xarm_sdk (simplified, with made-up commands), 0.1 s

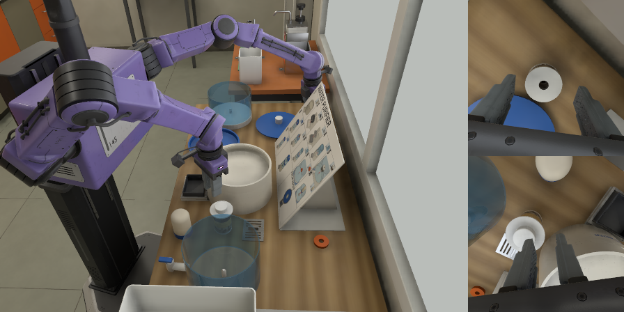R 384 -18 146, -2 -2 -100, -81 59 0, 28. L 587 579 72, 11 11 -99, 70 -72 0, 78. Base. Camera 694 -674 850, -27 73 -63, 95 31 -5
right.set_servo_cartesian([384.2, -18.2, 146.4, 179.7, -1.5, -125.9])
right.set_gripper_position(251)
left.set_servo_cartesian([586.6, 579.4, 72.4, -180.0, -9.0, 44.2])
left.set_gripper_position(705)
base.move(0.0, 0.0, 0.0)

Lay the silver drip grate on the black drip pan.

right.set_servo_cartesian([430.9, -23.7, 144.2, 180.0, -5.3, -137.5])
left.set_servo_cartesian([586.8, 579.4, 72.2, -179.9, -9.0, 44.2])
